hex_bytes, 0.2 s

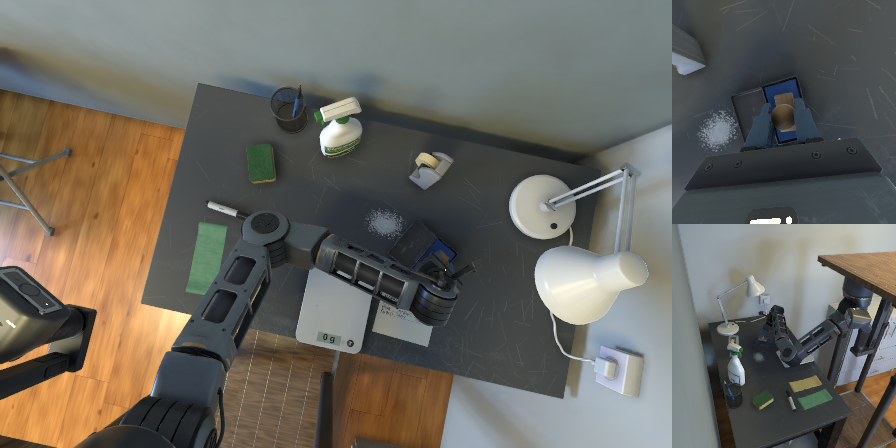R 258 917 -18, 33 89 31, 68 1 -73, 30. Camera 1000, 0 100 8, 100 0 0

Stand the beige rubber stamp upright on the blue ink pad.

7E57FE829800800800C01
